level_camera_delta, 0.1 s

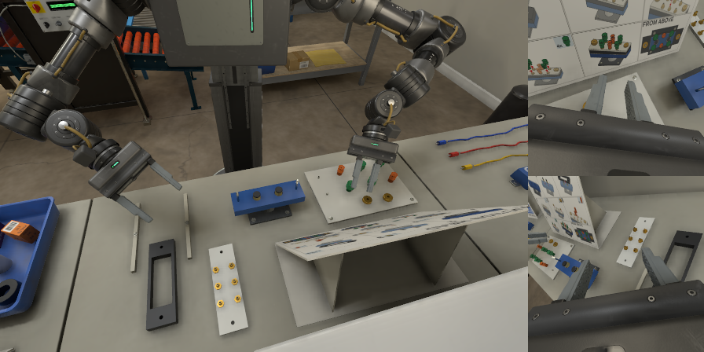R -208 425 291, 75 51 -42, -59 25 -77, 74. L 255 513 400, -25 64 -73, -95 0 32, 28. Camera 1429, 0 76 64, 100 0 0

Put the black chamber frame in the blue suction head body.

R493528473499520509500 L499500500
